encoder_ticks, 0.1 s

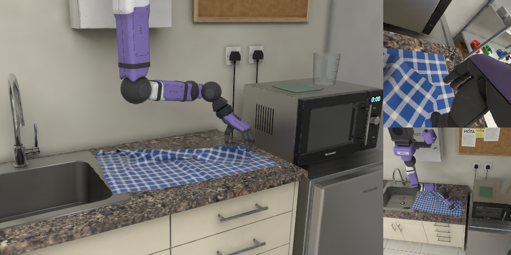R joints -15 -7 96 56 -55 0, 384 -46 972, -3 2 -100, 76 -65 -3, 56, tips 15 12 122, 21 83 123, 4 83 123, -13 84 120, -28 85 106. Torso joints 551. Base. Camera -469 -1160 1451, 48 83 -28, 87 -50 1
1873,1971,3143,2687,1426,2048,56,15,12,122,21,83,123,4,83,123,-13,84,120,-28,85,106,551,0,0,2048

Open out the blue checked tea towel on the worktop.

1871,1969,3144,2688,1426,2049,56,15,12,122,21,83,123,4,83,123,-13,83,120,-28,85,106,551,11,0,2048
